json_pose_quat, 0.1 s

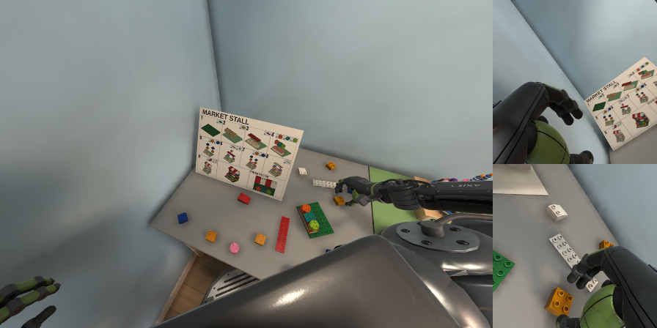R 262 -493 48, 0 2 -100, 99 -11 0, 42, tips 15 18 124, 24 75 126, 6 75 125, -10 40 66, -21 39 59. L 198 302 271, 55 -54 -64, -45 46 -77, 42, tips 15 -18 124, 24 -76 126, 6 -75 125, -10 -40 66, -21 -39 59. Base. Head -19 51. Camera 90 -25 637, 60 -21 -77, -32 -95 0
{"right": {"position": [0.262, -0.493, 0.048], "rotation": [0.006, -0.746, -0.665, -0.008], "gripper": 0.042, "thumb": [0.015, 0.018, 0.124], "index": [0.024, 0.075, 0.126], "middle": [0.006, 0.075, 0.125], "ring": [-0.010, 0.040, 0.066], "little": [-0.021, 0.039, 0.059]}, "left": {"position": [0.198, 0.302, 0.271], "rotation": [0.166, -0.344, 0.837, -0.391], "gripper": 0.042, "thumb": [0.015, -0.018, 0.124], "index": [0.024, -0.076, 0.126], "middle": [0.006, -0.075, 0.125], "ring": [-0.010, -0.040, 0.066], "little": [-0.021, -0.039, 0.059]}, "base": [0.000, 0.000, 0.000], "head": [-0.330, 0.885]}

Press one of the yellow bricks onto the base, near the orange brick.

{"right": {"position": [0.263, -0.493, 0.031], "rotation": [0.006, -0.746, -0.666, -0.009], "index": [0.024, 0.076, 0.125], "little": [-0.021, 0.040, 0.059]}, "left": {"little": [-0.021, -0.039, 0.058]}}
